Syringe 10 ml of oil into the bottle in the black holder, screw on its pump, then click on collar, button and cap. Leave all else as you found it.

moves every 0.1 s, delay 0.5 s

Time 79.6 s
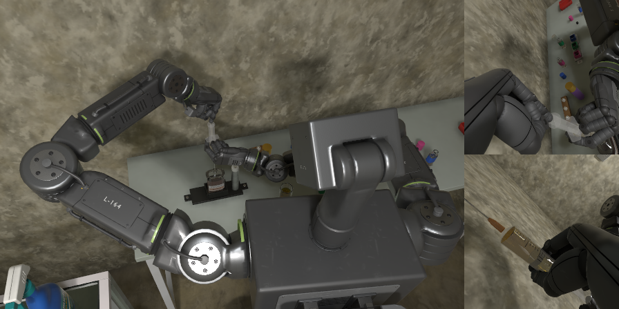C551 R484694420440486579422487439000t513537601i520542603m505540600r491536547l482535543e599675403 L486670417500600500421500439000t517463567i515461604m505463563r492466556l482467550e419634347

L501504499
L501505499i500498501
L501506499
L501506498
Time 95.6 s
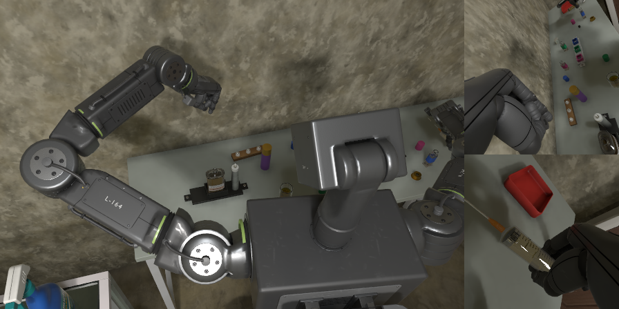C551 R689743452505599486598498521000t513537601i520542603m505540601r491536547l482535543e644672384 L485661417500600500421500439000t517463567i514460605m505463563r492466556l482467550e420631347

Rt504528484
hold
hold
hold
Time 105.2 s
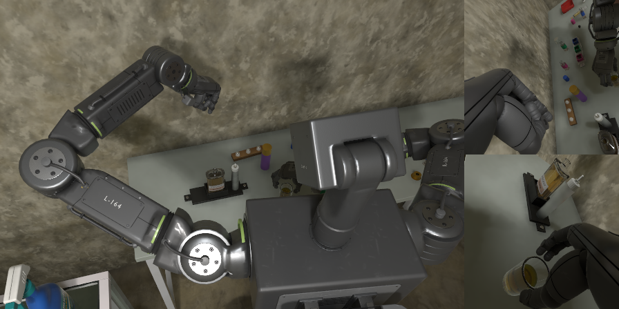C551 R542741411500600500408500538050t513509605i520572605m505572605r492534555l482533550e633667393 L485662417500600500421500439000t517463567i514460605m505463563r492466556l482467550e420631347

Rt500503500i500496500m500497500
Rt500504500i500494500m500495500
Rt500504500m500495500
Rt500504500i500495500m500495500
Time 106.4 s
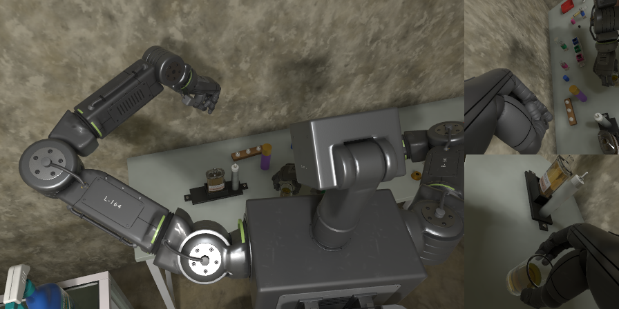C551 R542742411500600500408500538039t513512605i520564605m505564605r492534555l482533550e632669393 L485662417500600500421500439000t517463567i514460605m505463563r492466556l482467550e420631347

Rt501515497i499494499m500495498
Rr500500497l501500498
Rt501514498i499492499m500493499l501500498
Rr500500498
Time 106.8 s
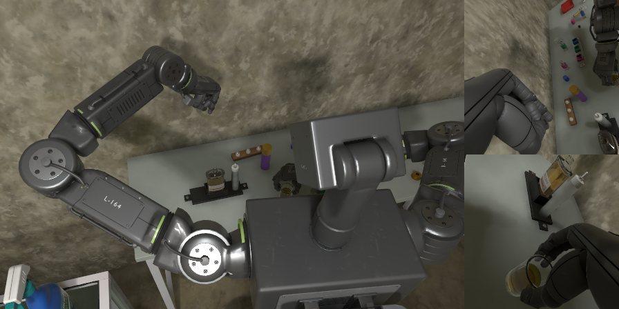C551 R542742411500600500408500538037t512512605i520562605m505561605r492534555l482533550e632669393 L485662417500600500421500439000t517463567i514460605m505463563r492466556l482467550e420631347

Rr500500498l500500498
Rm500493498r500500498l500500498
hold
R501498500r500500498l500500498
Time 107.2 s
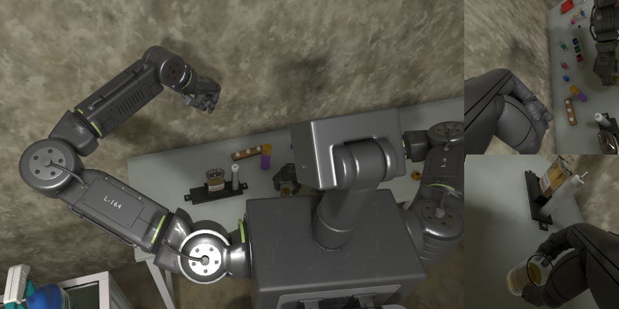C551 R542742411500600500408500538034t513515604i520562605m505562605r492534553l483533548e632669393 L485662417500600500421500439000t517463567i514460605m505463563r492466556l482467550e420631347

R500497501
R500497503
R499497505
R499497509r500501499l500501499
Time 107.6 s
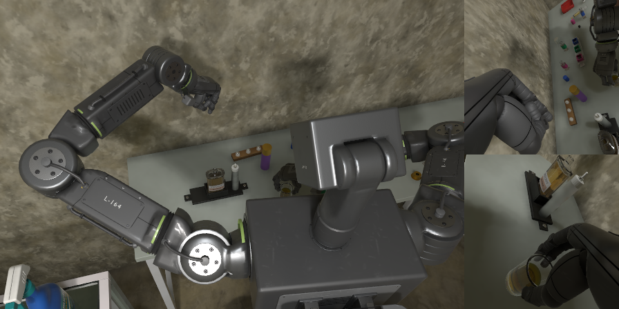C551 R542742411500600500408500538034t513514604i520561605m505561605r492533551l482533546e632669393 L485662417500600500421500439000t517463567i514460605m505463563r492466556l482467550e420631347

R498497513
R498497516
R498498517e490491507
R498499517r500501499l500501499
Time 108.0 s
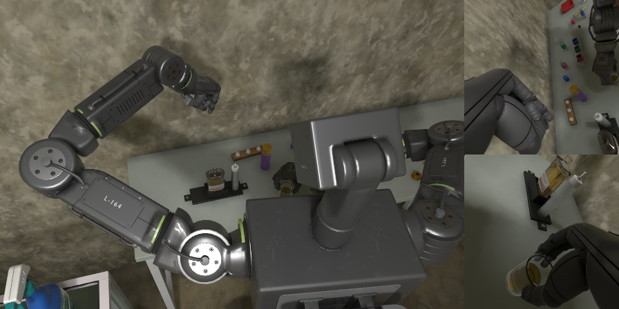C551 R542742411500600500408500538034t513514605i520561606m505561605r492533549l482533544e632668393 L485662417500600500421500439000t517463567i514460605m505463563r492466556l482467550e420631347

R498500516
R498500513
R499501510
R499502506r499501500
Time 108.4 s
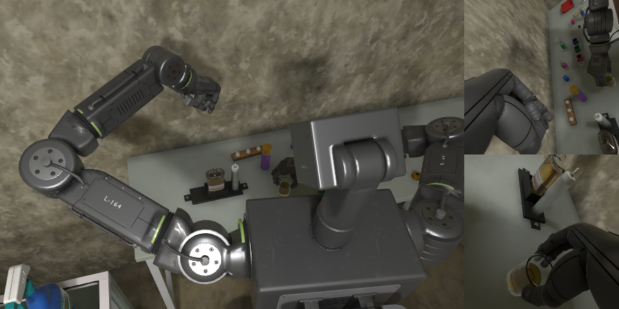C551 R541741416500600500408500538034t513514605i520561606m505561605r492534548l482534543e631667395 L485662417500600500421500439000t517463567i514460605m505463563r492466556l482467550e420631347

hold
R500501500
hold
hold
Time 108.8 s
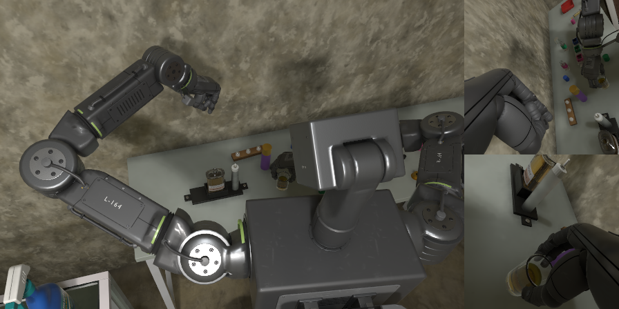C551 R540741422500600500408500538034t513514605i520561606m505561605r492535547l482535543e628664397 L485662417500600500421500439000t517463567i514460605m505463563r492466556l482467550e420631347

hold
Rt500507499i500496499m500497499
Rt499500500i500499500m500499500
Rt500499500i500501500m500501500
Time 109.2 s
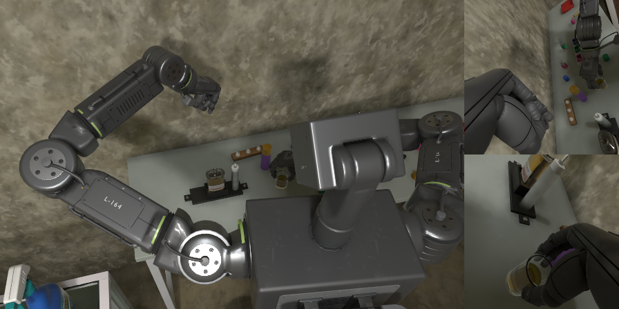C551 R540742423500600500408500538034t513514605i520561606m505561605r491536547l482535542e626665397 L485662417500600500421500439000t517463567i514460605m505463563r492466556l482467550e420631347

Rt500499500i500502500m500502500
Rt500499500i500503500m500503500
Rt500498500i500503500m500503500
R501500499t500493500i500509500m500509500r500500501l500500502
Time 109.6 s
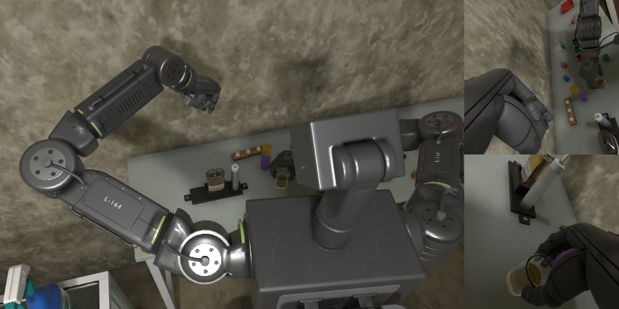C551 R540742423500600500408500538035t513514605i520561605m505561605r491536547l482535542e626665397 L485662417500600500421500439000t517463567i514460605m505463563r492466556l482467550e420631347

Rt500492500i500510500m500510500r500498505l500499503
Rt500495500r500499504l501498505
Rl500499503
R500493499m500501500r500500502
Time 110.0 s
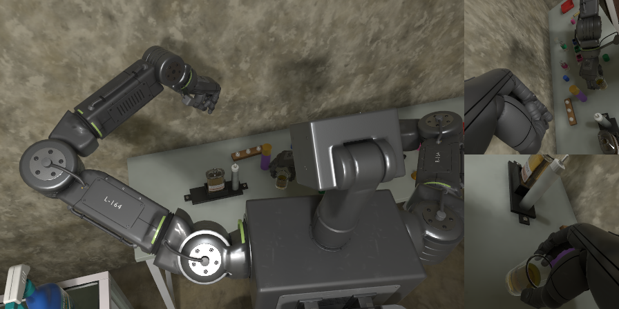C551 R540742423500600500408500538040t512511605i520564606m505564605r491536547l482535542e626665397 L485662417500600500421500439000t517463567i514460605m505463563r492466556l482467550e420631347

R500480499i499500500l500500501
R503468498500499500500r500500502
R509461497500497500500l501500501
R522461495500493500500r500500502l501500501
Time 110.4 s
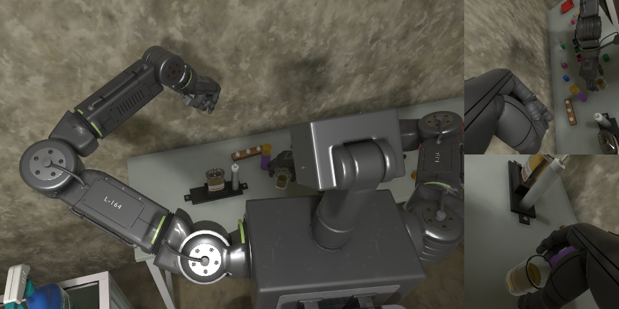C551 R540742423500600500408500538056t512505605i520574606m505573605r491534551l482533546e626665397 L485662417500600500421500439000t517463567i514460605m505463563r492466556l482467550e420631347

R538464492500489500500l500500501
R552471490500485500500l500500501
R561477488500484500500l500500501e548490462
R565482487499483500500r500499501
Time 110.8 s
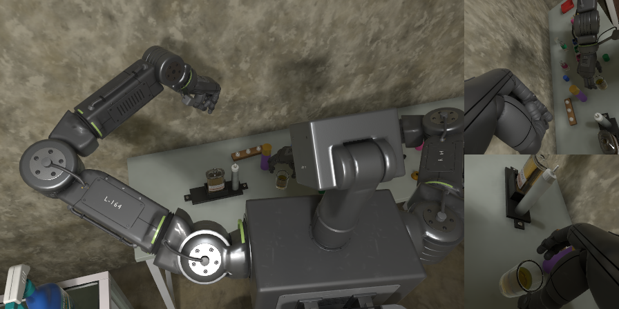C551 R541735423500600500407500538057t512505605i520574606m505574605r491534553l482533548e627662397 L485662417500600500421500439000t517463567i514460605m505463563r492466556l482467550e420631347

R567486487499483500500l501500501
R567488486499483500500
R568490486499484500500
R568490485499485500500
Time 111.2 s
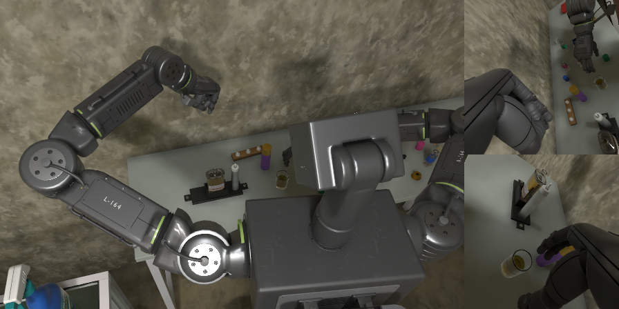C551 R553724421500600501403500526057t512505605i519574606m505574605r491534555l482533549e638653391 L485662417500600500421500439000t517463567i514460605m505463563r492466556l482467550e420631347

R568490484499485499500
R563489485500486499500
R556489486500488499500
R541491489499492499500
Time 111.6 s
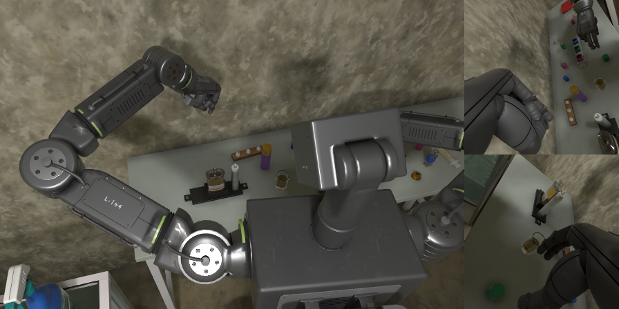C551 R576719417500600501400500506057t512505605i519574606m505574605r491533556l482533550e654654375 L485662417500600500421500439000t517463567i514460605m505463563r492466556l482467550e420631347

R523494493
R509498496499498499500
hold
hold
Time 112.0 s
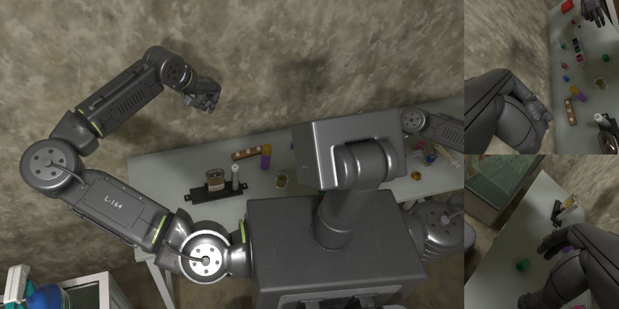C551 R598715412500600501401500489057t512505605i519574606m505574605r491533556l482533550e663656359 L485661417500600500421500439000t517463567i514460605m505463563r492466556l482467550e420631347

hold
R500499499
hold
hold
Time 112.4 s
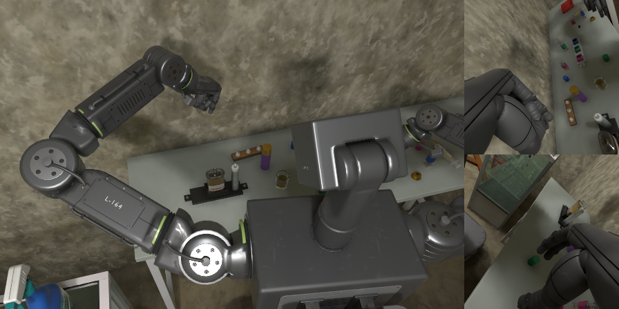C551 R606713410500600500401500484057t512505605i519574606m505574605r491533556l482533550e665657353 L485661417500600500421500439000t517463567i514460605m505463563r492466556l482467550e420631347

hold
B500500503
B500501510
B500503522
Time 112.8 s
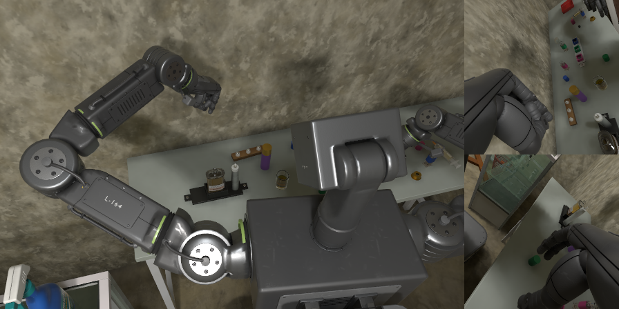C551 R606713410500600500401500484057t512505605i519574606m505574605r491533556l482533550e665657353 L485661417500600500421500439000t517463567i514460605m505463563r492466556l482467550e420631347

B500504535
B500505547
B500506557
B500508566
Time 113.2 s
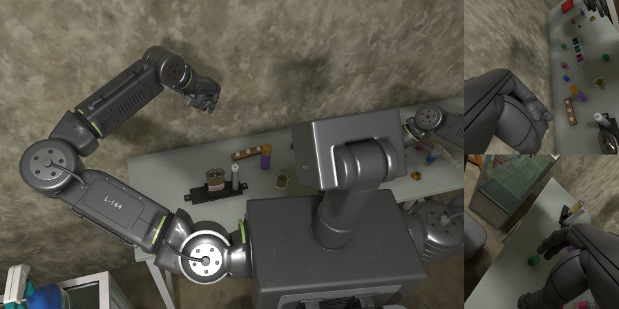C551 R606713410500600500401500483057t512505605i519574606m505574605r491533556l482533550e665657354 L485661417500600500421500439000t517463567i514460605m505463563r492466556l482467550e420631347

B500508573
B500509578
B500509581
R500499498 B500510582
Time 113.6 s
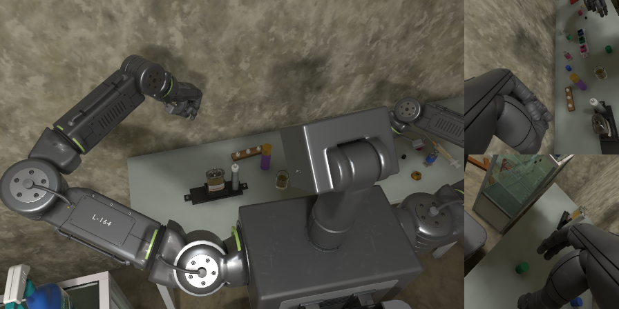C551 R593713416500600500404500473057t512505605i519574606m505574605r491533556l482533550e659657364 L472661410500600500428500430000t517463567i514460605m505463563r492466556l482467550e415631335

B499509582
B499509580
B500508575
B500508569
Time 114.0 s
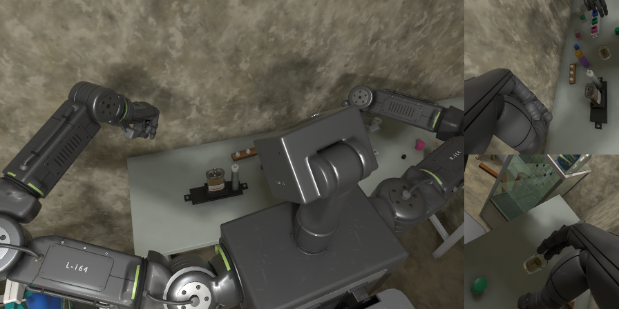C551 R565713424500600500412500453057t512505605i519574606m505574605r491533556l482533550e642657386 L448662393500600500444500417000t517463567i514460605m505463563r492466556l482467550e409631309

B500507561
B500506551
B500505540
B500503529
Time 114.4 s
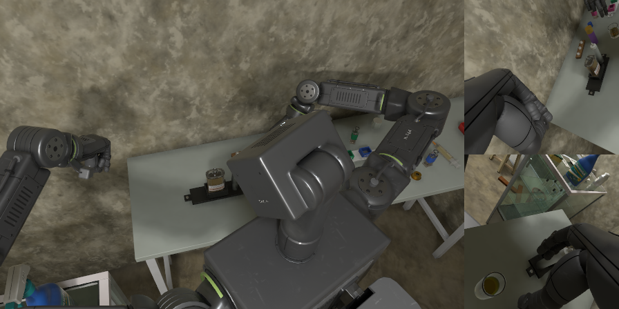C551 R534713425500600500425500434057t512505605i519574606m505574605r491533556l482533550e617657407 L427662368500600500465500406000t517463567i514460605m505463563r492466556l482467550e408631278

B500502517
hold
hold
hold
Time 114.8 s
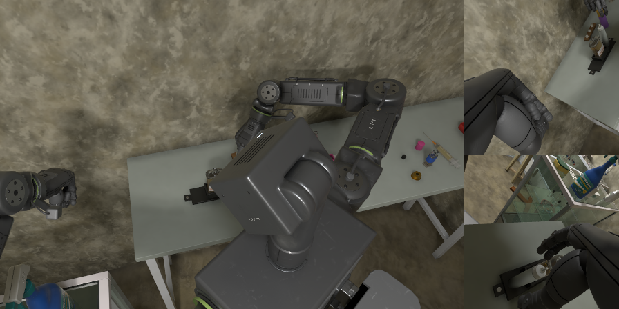C551 R511713422500600500437500423057t512505605i519574606m505574605r491533556l482533550e595657418 L416662348500600500481500402000t517463567i514460605m505463563r492466556l482467550e413631254

hold
hold
hold
Rt501499500i500502500m500496499
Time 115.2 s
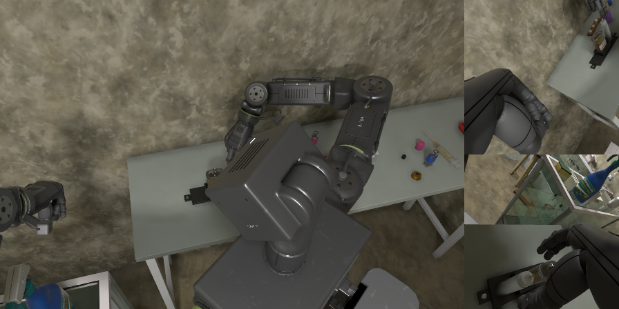C551 R506713421500600500440500420057t512505605i519574606m505574605r491533556l482533550e587657421 L414662342500600500485500401000t517463567i514460605m505463563r492466556l482467550e415631247

Rt501495500i498507500m499484493
Rt500489500i495512500m499467476
Rt500487499i494512498m500468463
Rt500490498i495508498m501480469
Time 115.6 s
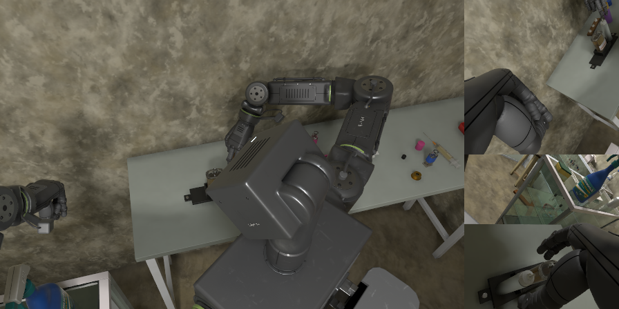C551 R506713421500600500440500420057t512505605i519574606m505574605r491533556l482533550e588657421 L414662343500600500485500401000t517463567i514460605m505463563r492466556l482467550e415631247

hold
Rm500498494
Rm500500495
hold
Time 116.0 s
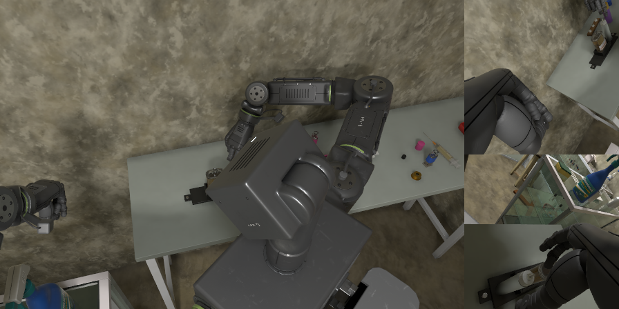C551 R506713421500600500440500420056t513497605i516583605m504548591r491533556l482533550e588657421 L414661343500600500485500401000t517463567i514460605m505463563r492466556l482467550e415631247

hold
hold
hold
hold
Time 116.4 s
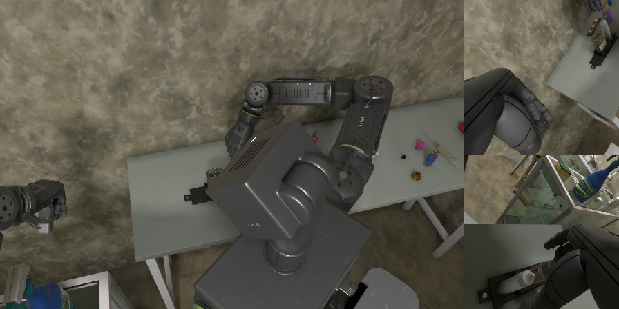C551 R506713421500600500440500420060t513490603i513589604m505536566r491533556l482533550e588657421 L414662343500600500485500401000t517463567i514460605m505463563r492466556l482467550e415631247

hold
hold
hold
hold
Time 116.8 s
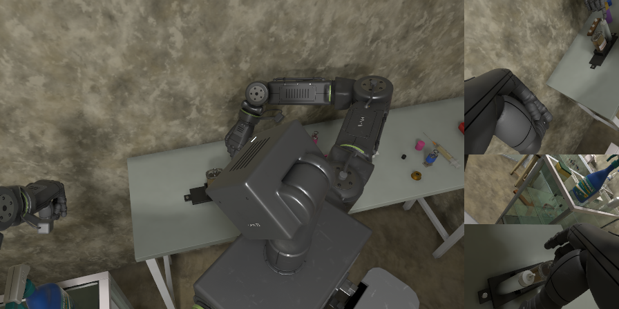C551 R506713421500600500440500420060t513490603i513589604m505536562r491533556l482533550e588657421 L414662343500600500485500401000t517463567i514460605m505463563r492466556l482467550e415631247

hold
hold
hold
hold
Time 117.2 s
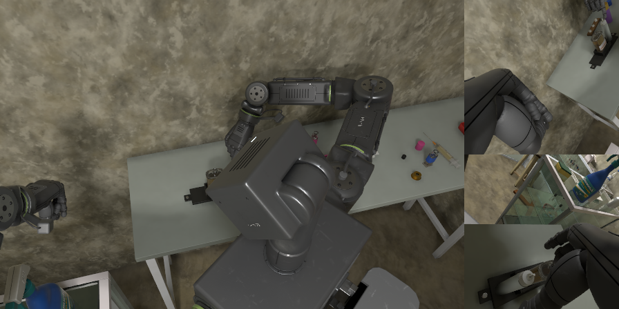C551 R506713421500600500440500420060t513490603i513589604m505536562r491533556l482533550e588657421 L414662343500600500485500401000t517463567i514460605m505463563r492466556l482467550e415631247

hold
hold
hold
hold
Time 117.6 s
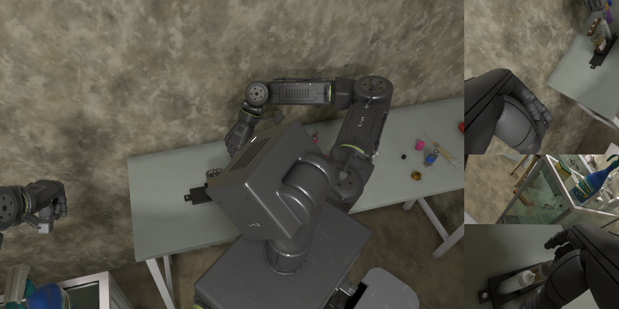C551 R506713421500600500440500420060t513490603i513589604m505536562r491533556l482533550e588657421 L414662343500600500485500401000t517463567i514460605m505463563r492466556l482467550e415631247

hold
hold
R493509497t500510502i500490502
R486518496t500516502i500484502
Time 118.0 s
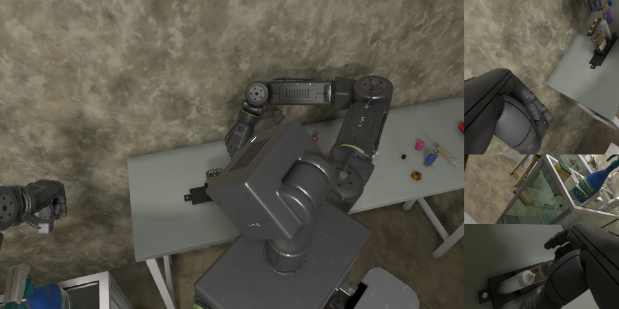C551 R506713421500600500440500420060t513490603i513589604m505536562r491533556l482533550e588657421 L414662343500600500485500401000t517463567i514460605m505463563r492466556l482467550e415631247

R486526496t500516501i500484501
R491527497t500512500i500489500
R498523498t500510500i500490500
R501517498t500505500i500497500
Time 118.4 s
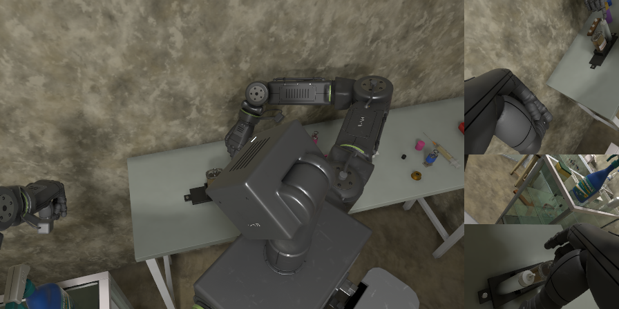C551 R506713421500600500440500420060t513490603i513589604m505536562r491533556l482533550e588657421 L414662343500600500485500401000t517463567i514460605m505463563r492466556l482467550e415631247

R501509499t500509499i500493499m500500498r500500498l500500499
Rt500503500i500497500m500501500r500501500l500499500
Rt500499500i500499500m500500501l500500501
Rt500503500i500495500m500500501r500501500l500500501
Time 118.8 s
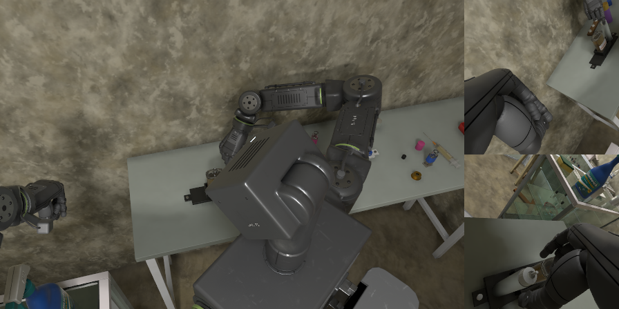C551 R502722420500600500440500420033t513507605i513571605m505536562r491533556l482533550e583658423 L413662343500600500485500401000t517463567i514460605m505463563r492466556l482467550e415631247

Rt500501500i500499500r500499500
Rt500505499i500495499m500500499r500500499l500500499
Rt500503500i500496500m501500500r500499500
Rt500504500m500500501
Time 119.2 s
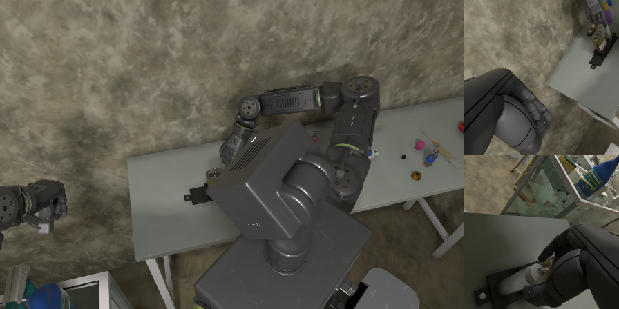C551 R502725420500600500440500420023t513515604i513564605m505537562r491534555l482533550e582659424 L414661343500600500485500401000t517463567i514460605m505463563r492466556l482467550e415631247

Ri500496500m500500501
Rt500504500i500496500l500500501
Rt500504500i500496500
Rt500504500i500496500
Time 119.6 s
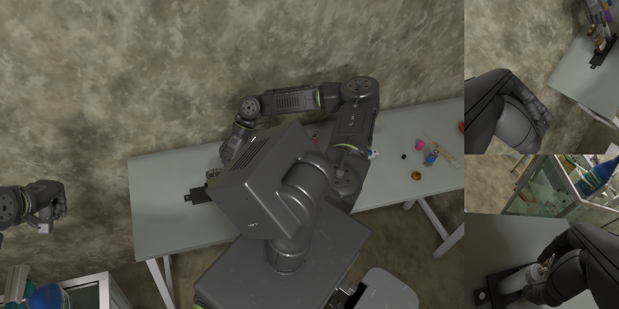C551 R502725420500600500440500420019t513517604i513561605m505537562r491534555l482533550e582659424 L414662343500600500485500401000t517463567i514460605m505463563r492466556l482467550e415631247

Rt500504500i500496500
Rt499500500i500499500
Rt500508498i501492498m500500498r500501499l501500499
Rt501516495i502484494m500500497r500500498l501500498
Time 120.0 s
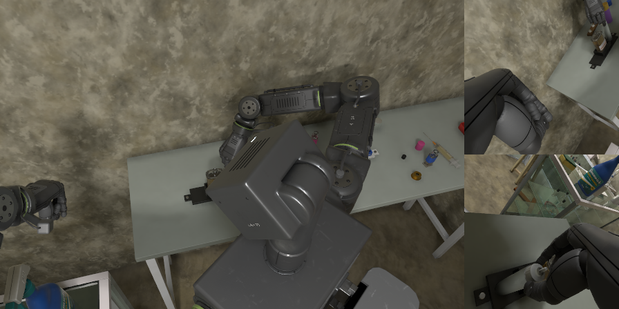C551 R502725420500600500440500420013t513521604i513556605m505536563r491533555l482533550e582659424 L414662343500600500485500401000t517463567i514460605m505463563r492466556l482467550e415631247

Rt502520493i503480492r500500497
Rm500500497l501500498
Rt502520493m500500497r500500498l501500498
Rr500500498l501500498
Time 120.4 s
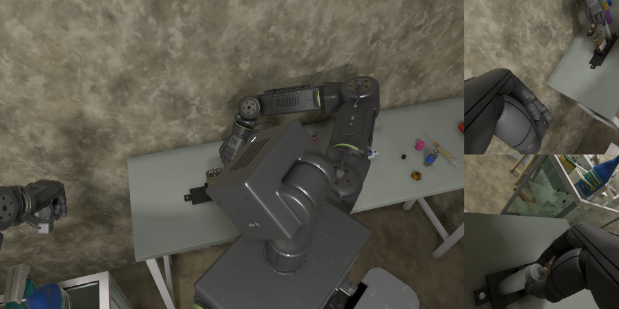C551 R502725420500600500440500420011t513522605i513555606m505536563r491533555l482533550e582659424 L414661343500600500485500401000t517463567i514460605m505463563r492466556l482467550e415631247

Rm500500497r500500498l500500498
Rr500500498l500500498
hold
R501497499m500500498r500500498l500500498
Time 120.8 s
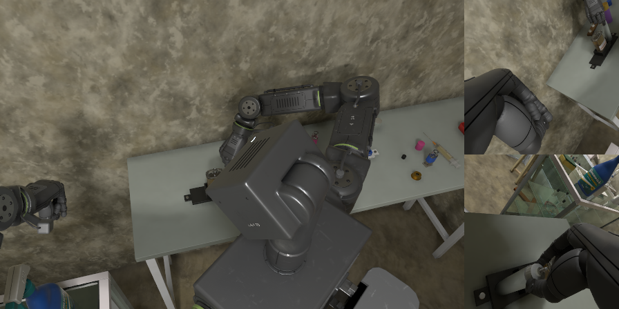C551 R502725420500600500440500420008t513524604i513553605m505537559r492533553l483533548e582659424 L414662343500600500485500401000t517463567i514460605m505463563r492466556l482467550e415631247

R501486499
R501473499
R501463499m500501498r500501499l500501499
R501459499
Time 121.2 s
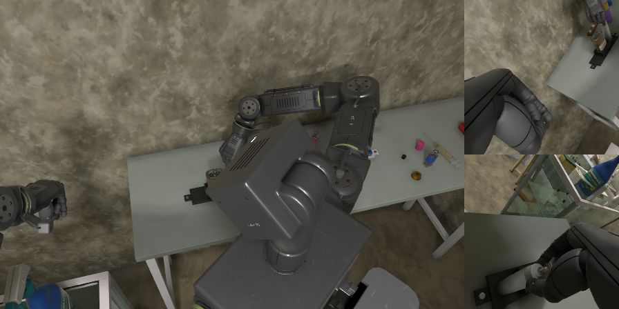C551 R502725420500600500440500420008t513524604i513553605m506537556r492533550l482533546e582659424 L414662343500600500485500401000t517463567i514460605m505463563r492466556l482467550e415631247

R500458499
R499458499
R496461498500501500500t503520493r500501499l500501499
R491466497500503500500
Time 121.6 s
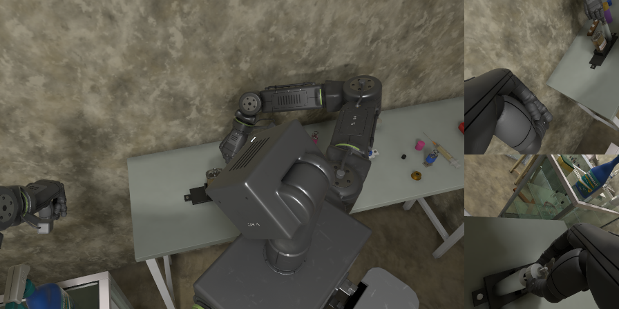C551 R502720420500600500440500420008t513524604i513553605m506537554r492533549l482533544e583658423 L414662343500600500485500401000t517463567i514460605m505463563r492466556l482467550e415631247

R476473494500509500500e484489506
R464480491499514500500e476487509
R460487488499517500500t502520493r499501500e476489509
R465492488500515501500
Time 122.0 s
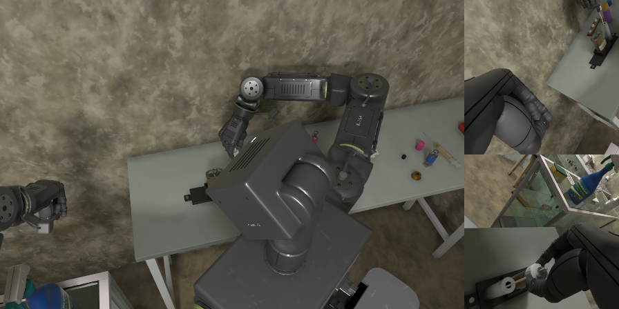C551 R502706420500600500440500420008t513524604i513553605m506538553r492534548l482534543e585656422 L414661343500600500485500401000t517463567i514460605m505463563r492466556l482467550e415631247

R478496491500510501500
hold
hold
hold
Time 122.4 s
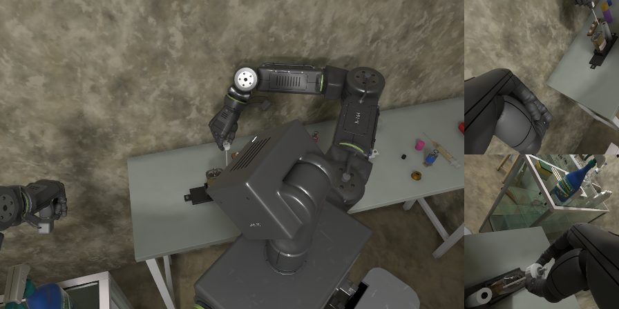C551 R493697418500600500431500427008t513524604i513553605m506538553r492535547l482535543e581653424 L414661343500600500485500401000t517463567i514460605m505463563r492466556l482467550e415631247

R501500499
hold
hold
hold
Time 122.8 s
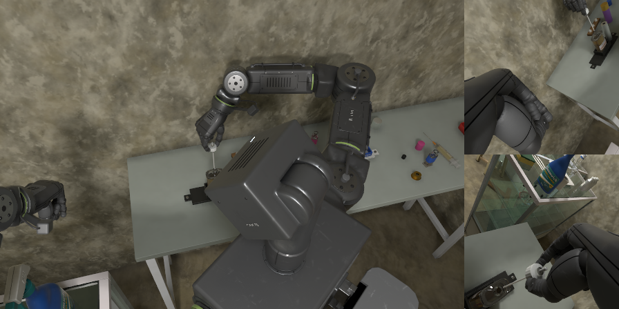C551 R486695416500600500424500435008t513524604i513553605m506538553r491536547l482535543e575651426 L414662343500600500485500401000t517463567i514460605m505463563r492466556l482467550e415631247

R501500498
hold
hold
hold
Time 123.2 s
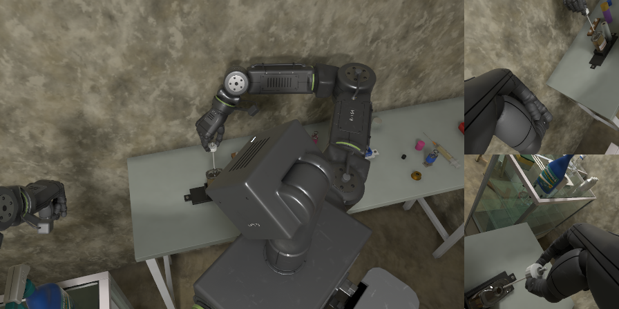C551 R486696416500600500424500435008t513524604i513553605m506538553r491536547l482535543e576651426 L414662343500600500485500401000t517463567i514460605m505463563r492466556l482467550e415631247

R501505501
R501510502
R501514502
R501515501500499500500
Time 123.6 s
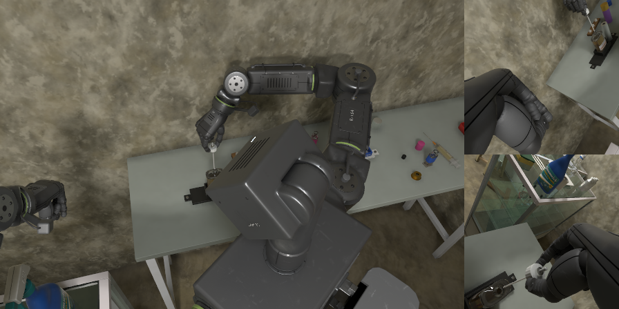C551 R486696416500600500424500435008t513524604i513553605m506538553r491536547l482535543e576651426 L414662343500600500485500401000t517463567i514460605m505463563r492466556l482467550e415631247

R501515500500490500500
R501516499500479500500
R501518499501468500500
R501520499501461500500e465505508
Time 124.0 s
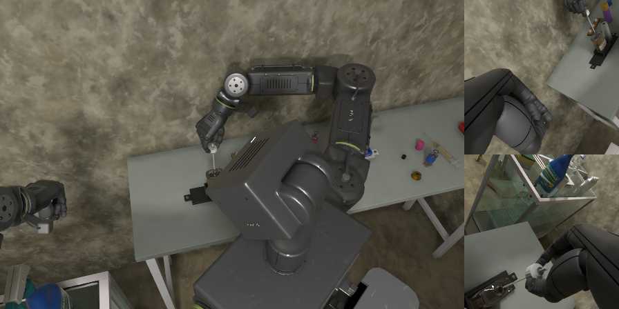C551 R486698416500600500424500436008t513524604i513553605m506538553r491536547l482535543e576651426 L414662343500600500485500401000t517463567i514460605m505463563r492466556l482467550e415631247

R501522499500457500500e463504507
R501522498500455500500e458501506
R501522498500455500500e455494504
R500521497500455500500e451481501
